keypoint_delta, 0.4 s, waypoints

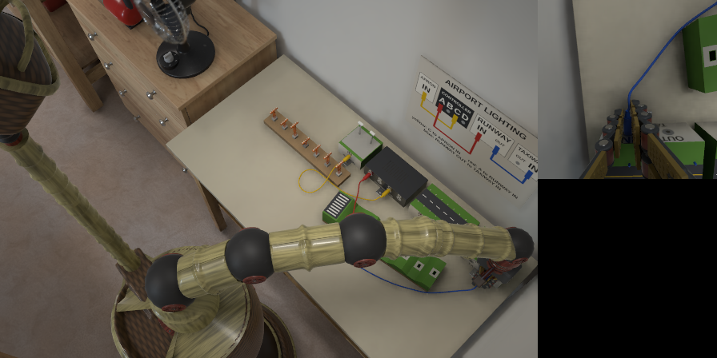R 475 1527 440, 0 100 -1, -67 1 74, 10. Base. Camera 1571, -7 89 46, 100 8 0

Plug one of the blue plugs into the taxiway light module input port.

R498501499513499492494500513 B500500500
